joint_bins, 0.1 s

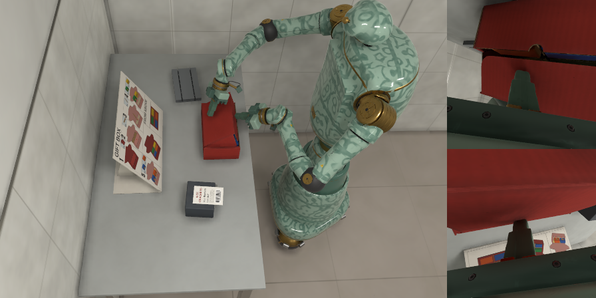R joints 68 22 -74 78 85 -71 53, 577 -36 978, 30 40 -87, -37 89 28, 0. L joints 40 25 -73 115 16 -71 76, 460 -17 978, 74 -44 -52, 51 86 0, 0. Torso joints 412. Base. Camera 671 1080 2352, -8 -56 -83, -100 7 5

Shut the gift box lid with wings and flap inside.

127 130 127 132 123 130 130 0 127 128 127 126 125 130 128 0 128 128 128 128
